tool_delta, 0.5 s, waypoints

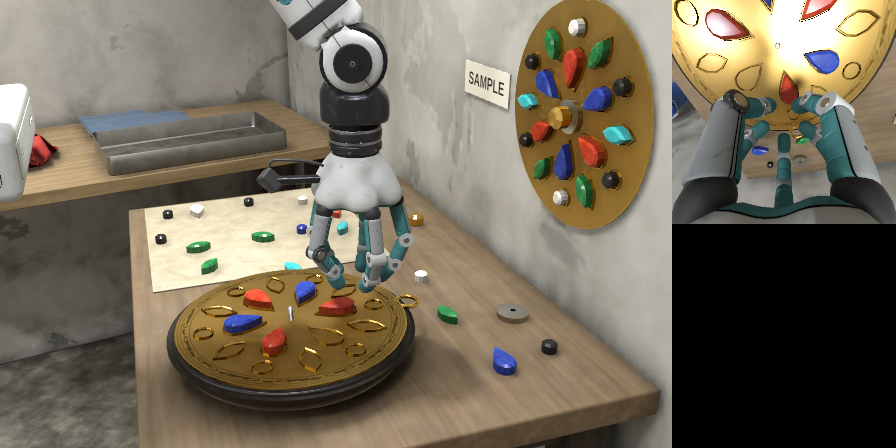R 13 371 755, -1 100 -1, 78 1 63, 41, tips 0 -28 146, 26 -8 146, 16 22 147, -17 24 147, -26 -9 147. Base. Camera 470, -1 38 93, 100 3 0

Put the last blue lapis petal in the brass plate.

R401558516500500595499i500500500m500500500r501500500l500500500 B500500500
